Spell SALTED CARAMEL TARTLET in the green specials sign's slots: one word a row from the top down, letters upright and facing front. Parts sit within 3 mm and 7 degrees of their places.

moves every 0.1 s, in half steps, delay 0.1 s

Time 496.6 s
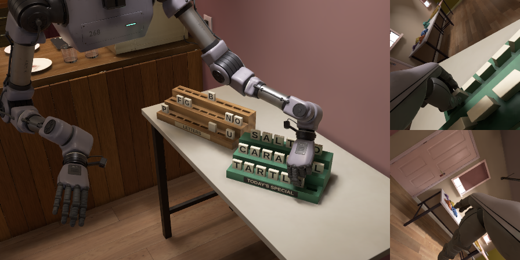C530 R414682455483579441539451422096t515488623i526605624m505606625r484606622l460602603e347654555 L576720537514599497555494583007t515464625i521441625m505442625r488457556l472459550e521642595

hold
hold
Lt501492498i500505499m500503499
Lt500497500i500502500m500501500
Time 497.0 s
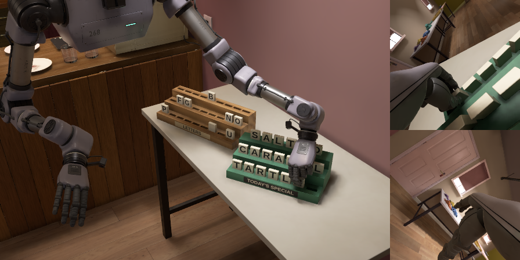C530 R413682456483579441539451422096t515488623i526605624m505606625r484606622l460602603e347654555 L576720536514599497555495583008t515464625i521441625m505442625r488457556l472459550e521642595

Lt500501500i500499500m500499500
hold
Lt500501499
Li500499500m500499500
L500498500t500503500i500497500m500497500
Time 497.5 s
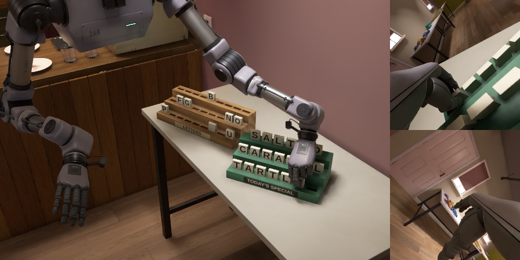C530 R413682456483579441539451422096t515488623i526605624m505606625r484606622l460602603e347654555 L576720536514599497555495583011t515466624i522440625m505441625r488457556l472459550e521642595

hold
Li500499500r500501502l500501501
Lr500501505l501502505
L500498500r500503506l501503505
